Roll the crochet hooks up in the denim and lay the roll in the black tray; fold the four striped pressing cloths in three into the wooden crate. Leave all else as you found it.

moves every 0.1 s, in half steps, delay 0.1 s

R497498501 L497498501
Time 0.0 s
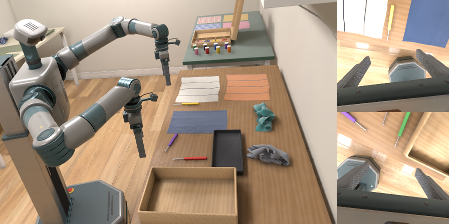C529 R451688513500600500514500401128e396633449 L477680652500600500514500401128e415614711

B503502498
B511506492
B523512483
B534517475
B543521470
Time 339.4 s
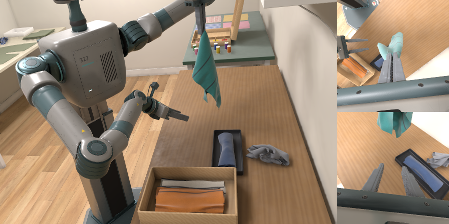C529 R496682553564562546558500419050e427643442 L526602587500600500570500572003e537574660

hold
hold
hold
hold
hold
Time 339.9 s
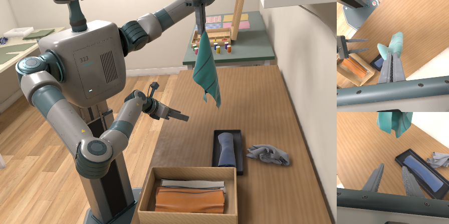C529 R496682553564562546558500419050e427643442 L526602587500600500570500572003e537574660

hold
hold
hold
hold
hold
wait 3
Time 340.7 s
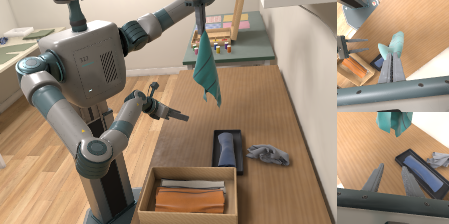C529 R496682553564562546558500419050e427643442 L526602587500600500570500572003e537574660

hold
hold
hold
hold
hold
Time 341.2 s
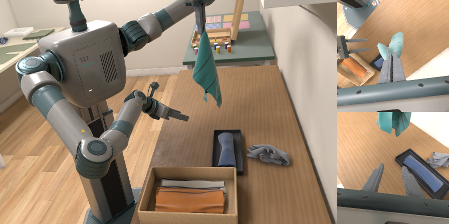C529 R496682553564562546558500419050e427643442 L526602587500600500570500572003e537574660

hold
hold
hold
hold
hold
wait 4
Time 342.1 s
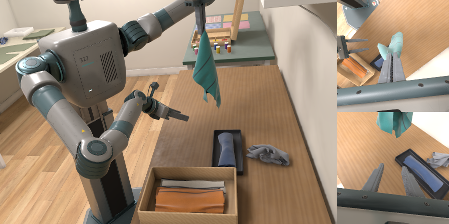C529 R496682553564562546558500419050e427643442 L526602587500600500570500572003e537574660

hold
hold
hold
hold
hold
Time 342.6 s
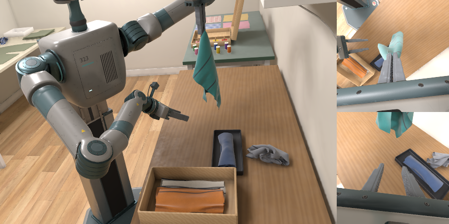C529 R496682553564562546558500419050e427643442 L526602587500600500570500572003e537574660

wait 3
R497498501
R502496505
R509496510501496498500
R518494519503490499500
R528494526503486499500
R537492534503482499500
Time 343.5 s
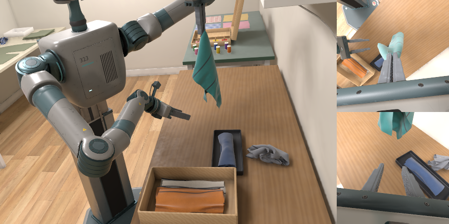C529 R499682556562561549562500422050e430641443 L525602587500600500570500572003e537574660

R545490542501480498500
R549490546501478498500e555448524
R551488549503476497500e556442527
R549490546503476497500e553442528
R548490544504478495500e552442532
